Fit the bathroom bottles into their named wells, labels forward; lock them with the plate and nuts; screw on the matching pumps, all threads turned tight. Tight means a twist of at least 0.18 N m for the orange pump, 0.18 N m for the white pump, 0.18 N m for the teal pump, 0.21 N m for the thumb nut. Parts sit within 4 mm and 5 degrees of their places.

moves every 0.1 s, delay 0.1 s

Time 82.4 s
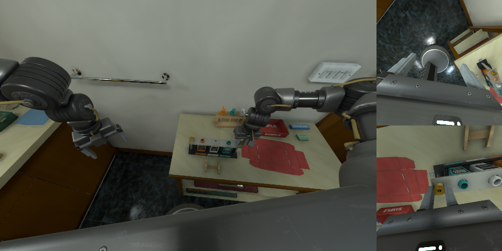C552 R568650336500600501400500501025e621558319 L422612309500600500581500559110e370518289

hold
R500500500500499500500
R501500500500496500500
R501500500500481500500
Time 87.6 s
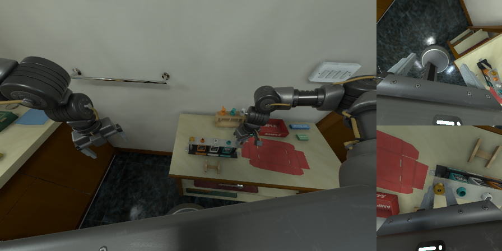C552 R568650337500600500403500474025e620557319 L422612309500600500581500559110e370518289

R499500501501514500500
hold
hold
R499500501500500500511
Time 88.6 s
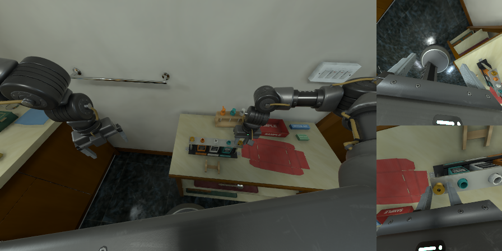C552 R568650337500600500400500504036e620558319 L422612309500600500581500559110e370518289

R500500499500481500500
R500500499500463500500e500494501
R500500500500446500500
R500500501500438500500
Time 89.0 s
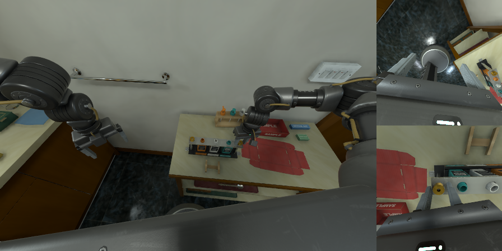C552 R568650337500600500402500480036e620557319 L422612309500600500581500559110e370518289

R500500500500435500500
R500500500500434500500e499495501
R500500500500434500500
R500499500500433500500
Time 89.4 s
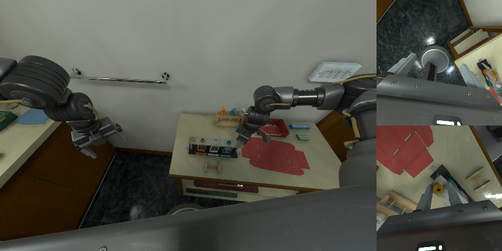C552 R568650337500600500451500413036e620556320 L422612309500600500581500559110e370518289

R500500499500433500500e499495501
R500500500500434501500
R500500500500435500500
R501500500500434500500e498495501
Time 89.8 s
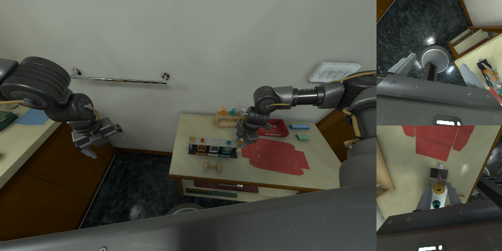C552 R568650337500600500537500407036e619554320 L422612309500600500581500559110e370518289

R500500500500434500500
R500499500500434500500
R500500499500434500500
R500500500500433500500e498494502
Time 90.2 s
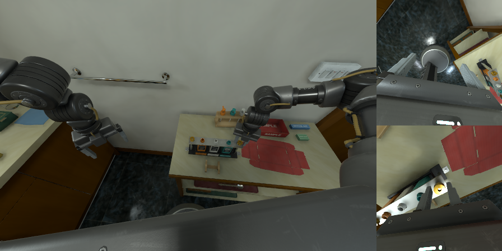C552 R568650337500600500596500471036e619552321 L422612309500600500581500559110e370518289

R500500500500433500500
R500499500500434500500
R500500499500434500500e499494501
R500500500500435500500
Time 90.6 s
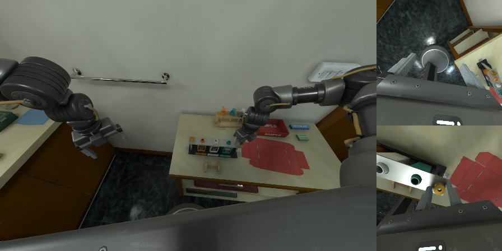C552 R568650337500600500582500557036e618550321 L422612309500600500581500559110e370518289

R500500500500440500500
R500499500500448500476
R500500500499467500500
hold
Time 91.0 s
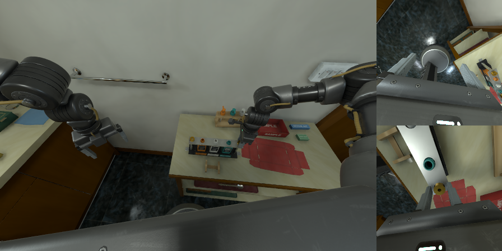C552 R568650337500600500515500599036e618549322 L422612309500600500581500559110e370518289

R500500500500498500500
R500500500500503500500
R500500500500519500500
R500500500500538500500e501501499 Le500500500
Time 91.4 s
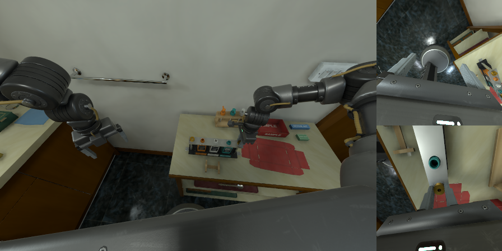C552 R568650337500600500504500600025e617549322 L422612309500600500581500559110e370518289

R500500500500554500500
R500500499500562500500
R500500499500566500500e502504498 Le500500500
R500500499500566500500
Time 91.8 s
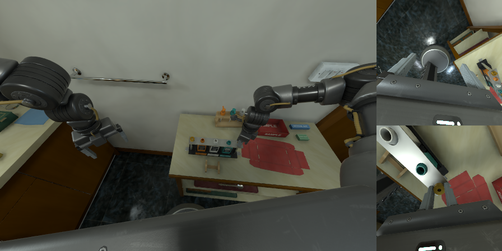C552 R568650337500600500563500578025e618550321 L422612309500600500581500559110e370518289

R500500499500566500500
R499500499500567500500
R499500499500566500500e500505500
R499500499500567500500
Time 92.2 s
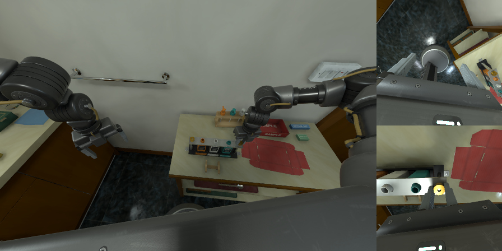C552 R568650337500600500600500500025e619552320 L422612309500600500581500559110e370518289

R499500499500566500500
R499500499500566500500e499505500
R499500499500566500500
R498500499500566500500
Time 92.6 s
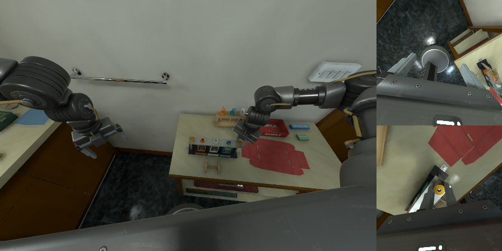C552 R568650337500600500561500421025e620554320 L422612309500600500581500559110e370518289

R498500499500566500500e500503500
R498500499500566500500
R498500500500566500500
R498500500500566500500
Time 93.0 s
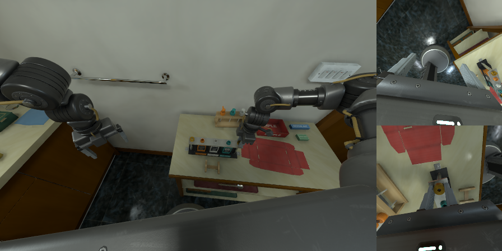C552 R568650337500600500477500403025e620555320 L422612309500600500581500559110e369518289

R498500500500566500500e500503500
R498500500500565500500
R499500500500560500500
R499500500500551500500
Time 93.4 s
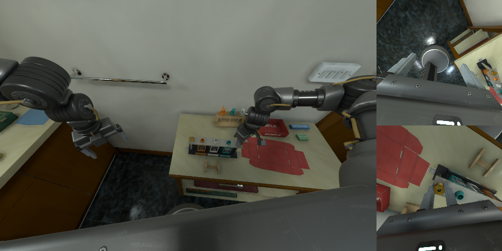C552 R568650337500600500410500457025e620557319 L422612309500600500581500559110e370518289

R499500500500532500500
R499500501500514500500
hold
hold
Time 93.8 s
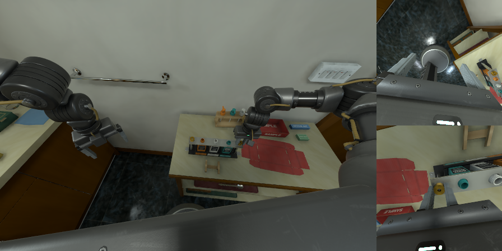C552 R568650337500600500400500504025e621558319 L422612309500600500581500559110e370518289

hold
R499500501500499500511
hold
hold
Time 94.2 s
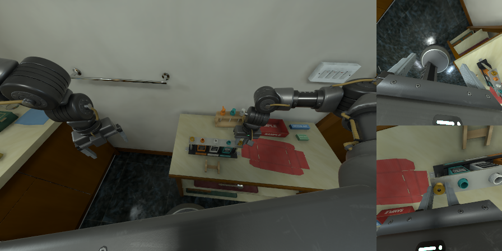C552 R568650337500600500400500504035e621558319 L422612309500600500581500559110e370518289

hold
R500500499500490500500e499497501
R501500499500472500500
R501500500500454500500
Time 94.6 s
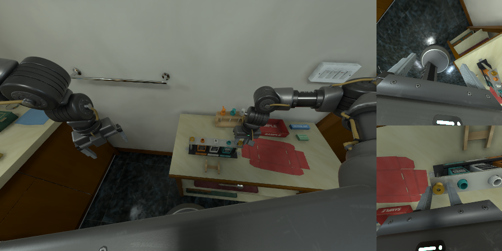C552 R568650337500600500400500496036e620558319 L422612309500600500581500559110e370518289

R501500500500442500500e499495501
R500500500500436500500
R500500500500434500500
R500500500500433500500
